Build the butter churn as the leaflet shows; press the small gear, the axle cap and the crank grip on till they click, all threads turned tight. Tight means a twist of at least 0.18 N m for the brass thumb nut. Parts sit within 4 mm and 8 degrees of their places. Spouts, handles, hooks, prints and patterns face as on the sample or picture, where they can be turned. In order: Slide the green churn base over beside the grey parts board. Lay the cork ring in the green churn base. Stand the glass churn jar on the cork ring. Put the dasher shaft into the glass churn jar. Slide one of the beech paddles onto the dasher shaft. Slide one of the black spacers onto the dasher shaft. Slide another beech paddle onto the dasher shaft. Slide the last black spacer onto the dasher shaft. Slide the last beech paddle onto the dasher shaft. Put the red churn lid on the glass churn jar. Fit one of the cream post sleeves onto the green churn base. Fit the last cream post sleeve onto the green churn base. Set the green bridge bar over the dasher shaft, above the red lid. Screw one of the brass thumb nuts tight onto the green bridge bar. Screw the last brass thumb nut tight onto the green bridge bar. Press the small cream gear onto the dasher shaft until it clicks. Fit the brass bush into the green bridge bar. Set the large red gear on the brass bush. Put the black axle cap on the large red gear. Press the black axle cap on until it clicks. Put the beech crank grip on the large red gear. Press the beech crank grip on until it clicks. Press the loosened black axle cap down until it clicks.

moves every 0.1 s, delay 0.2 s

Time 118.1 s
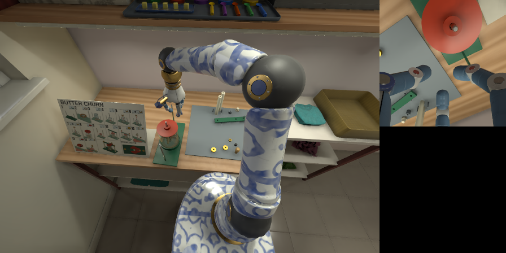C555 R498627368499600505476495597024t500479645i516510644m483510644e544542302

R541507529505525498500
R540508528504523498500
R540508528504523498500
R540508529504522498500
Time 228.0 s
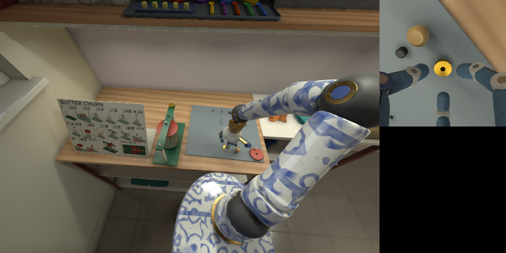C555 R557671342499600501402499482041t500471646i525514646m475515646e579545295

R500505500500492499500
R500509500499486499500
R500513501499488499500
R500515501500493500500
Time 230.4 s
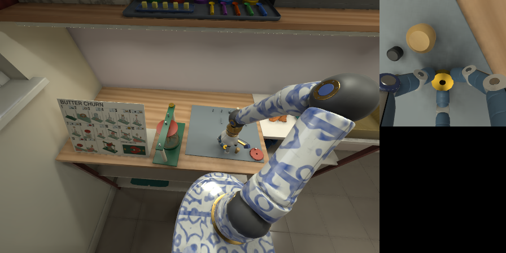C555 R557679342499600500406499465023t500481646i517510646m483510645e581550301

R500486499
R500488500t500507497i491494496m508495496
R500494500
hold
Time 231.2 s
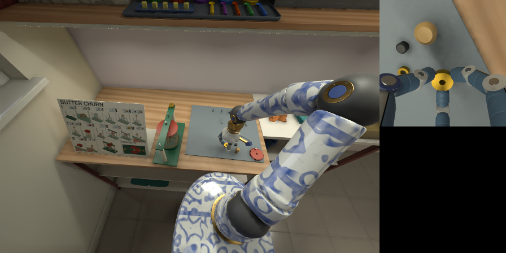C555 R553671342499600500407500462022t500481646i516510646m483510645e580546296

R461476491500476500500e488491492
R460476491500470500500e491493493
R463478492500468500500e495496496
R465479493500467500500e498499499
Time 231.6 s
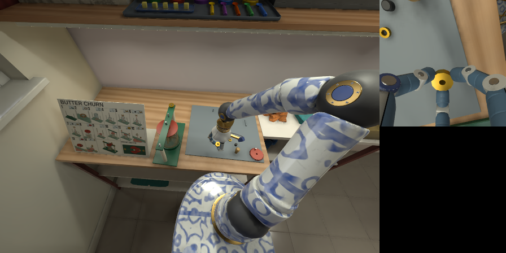C555 R539662339500600501424501435022t500481646i516510646m483510645e575542293

R466480493499467501500e500501501
R467480493499467501500e501503504
R468481493500468500500e502504507
R468481493500468500500e501506510
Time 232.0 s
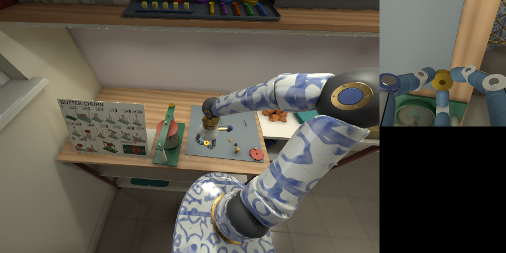C555 R524653335500600501465501406022t500481646i516510646m483510645e574542293

R467481494499468501500e500507513
R467481493499468501500e499508515
R468481493500468501500
R468480493500468501500
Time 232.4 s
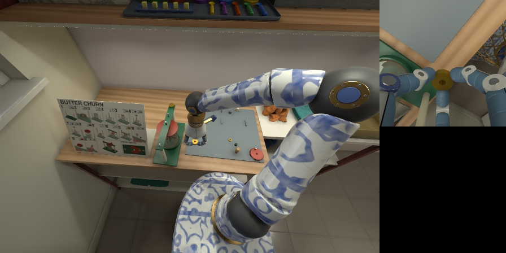C555 R509644332499600501514501401022t500481646i516510646m483510645e573544298

R467480493500468500500
R465480493500468500500
R463479492500468500500
R461477491500469501500
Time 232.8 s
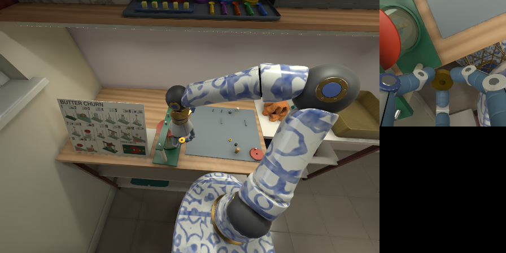C555 R492634329499600501565502424022t500481646i516510646m483510645e569548306

R460476491500473501500
R466479493500482500500i492494496
R475485495500491500500
R487492497500496501500
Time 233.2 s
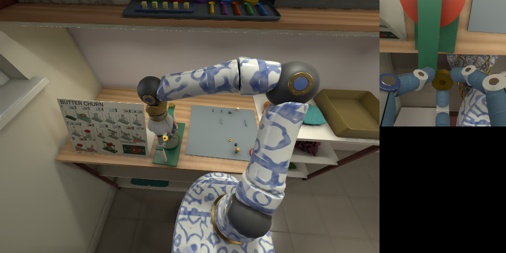C555 R477625325498600501586502450022t500481646i516510646m483510645e558551313

hold
hold
hold
R500509500
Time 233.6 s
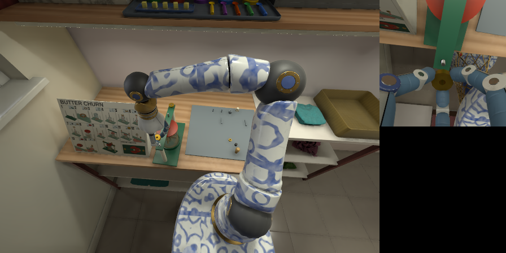C555 R474623325498600501588503453022t500481646i516509646m483510645e555551314

R500518499
R500518500
R500513500
R500510499
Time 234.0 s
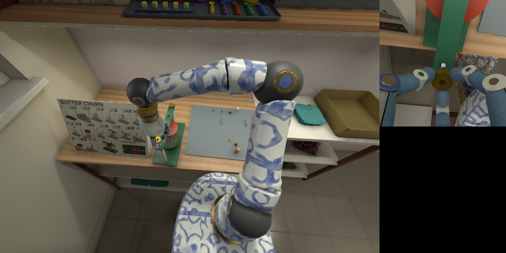C555 R474629325498600501588503453022t500481646i516509646m483510645e555552315

R500509500
R500508500
R500506500
R500504500
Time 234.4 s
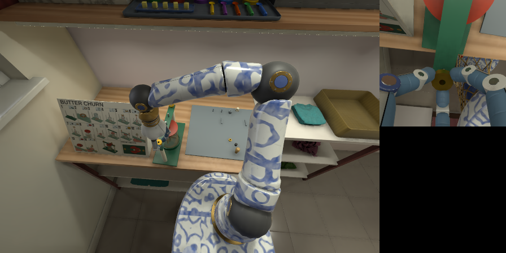C555 R474634324498600501588503453022t500481646i517509646m483510645e554553317

hold
Rt500508497i492493496
Rm507495498
hold
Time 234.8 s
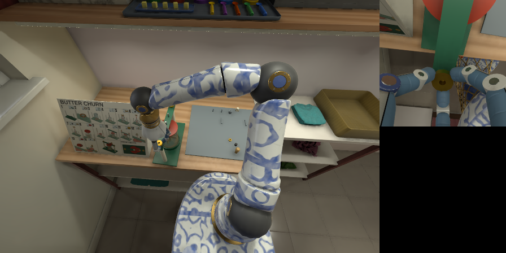C555 R474635324498600501588503453022t500481646i517509646m484510645e554553317

R500503500499500499500
R500505500498501499500i492494496m507494496
R500503500499508499500
R500501500500517500500
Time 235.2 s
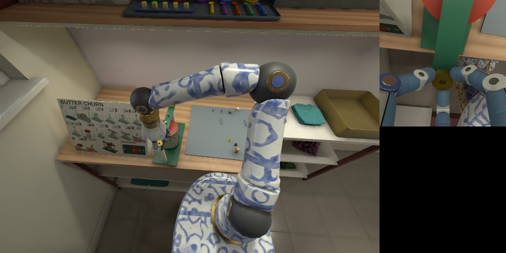C555 R474636324499600499588501452022t500481646i517510646m484510646e553554318

R499502500500532500500
R500501500500546500500
R500501500500553500500
R500501499500554500500
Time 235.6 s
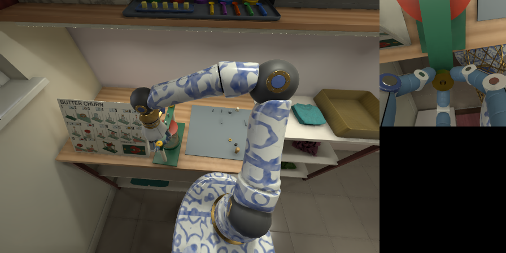C555 R474636324499600499557500418022t500481646i517509646m484510645e551549312

R500501499500553500500
R500501499499553500500
R500501500499554500500i490496496m506493497
R500501500500553499500
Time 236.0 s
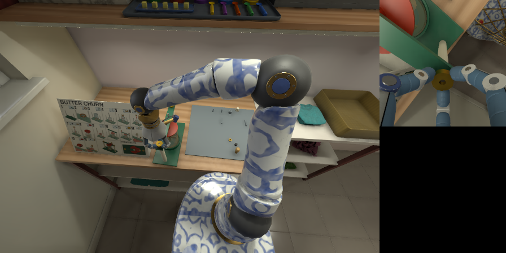C555 R474636324498600499480499402022t500481646i517509646m484510645e546541302

R500501499500553499500
R499501499500553500500
R499501499500554500500
R500501499499554500500
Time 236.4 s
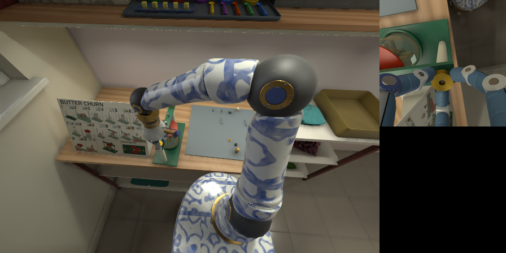C555 R474636324499600500415499447022t500481646i516509646m483509646e541537294

R500501500499553500500t500508496i493495496
R500501499500553500500
R500500499500554500500
R500500499500553500500
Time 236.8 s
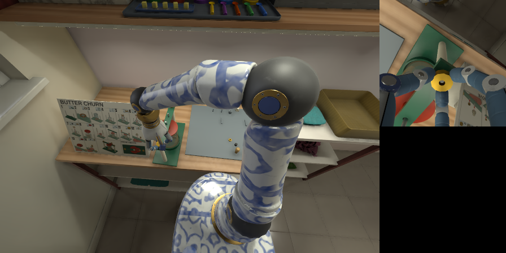C555 R474636324499600500406499535022t500481646i516510645m482509646e537536288

R500500499500553500500
R499500499499554500500
R499500499499553500500
R500500499500553500500
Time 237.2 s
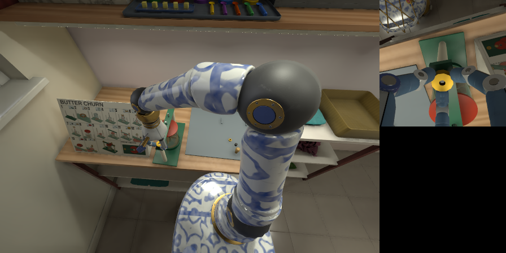C555 R474636325499600499461500592022t500481645i516510645m482509646e535535285

R500500498500553500500i494493497m509494496
R499500498499553500500
R499500499499553500500
R499500499500553499500
